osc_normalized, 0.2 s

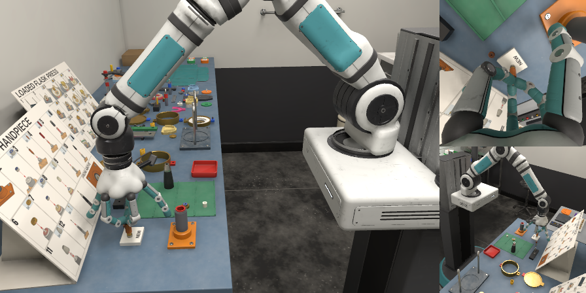R 605 75 54, 0 3 -100, -1 100 3, 0, tips 0 -6 131, 89 -29 145, 5 6 133, -6 6 132, -95 -31 143. Base. Camera 392 720 558, -1 -90 -44, -100 1 -1

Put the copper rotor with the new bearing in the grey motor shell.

[0.000, 0.000, 0.000, 0.000, 0.000, 0.000, 0.98, 0.000, 0.017, -0.030, 0.000, 0.000, 0.000, -0.012, -0.018, -0.022, 0.014, -0.015, -0.028, 0.000, 0.000, 0.000, 0.000, 0.000, 0.000]
